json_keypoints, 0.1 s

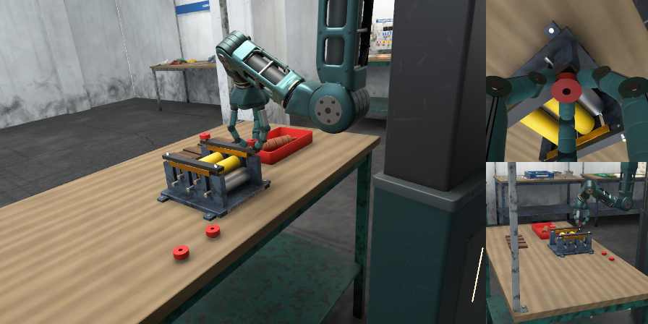R 361 3 139, 1 0 -100, -55 84 0, 26, tips 0 -21 152, 18 10 152, -19 11 152. Base. Camera -323 510 411, 77 -53 -36, -59 -80 -9
{"arm": {"points": [359.7, 2.4, 258.8, 373.1, -16.6, 138.9, 347.9, 21.9, 138.8], "thumb": [0.0, -21.4, 151.9], "index": [17.9, 10.3, 151.9], "middle": [-18.9, 10.9, 151.6]}, "base": [0.0, 0.0, 0.000]}

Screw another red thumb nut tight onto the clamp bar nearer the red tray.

{"arm": {"points": [361.7, 2.0, 257.7, 369.2, -11.6, 137.7, 354.3, 15.6, 137.7], "thumb": [0.0, -11.8, 148.0], "index": [5.0, 3.4, 145.9], "middle": [-7.0, 3.9, 145.8]}}
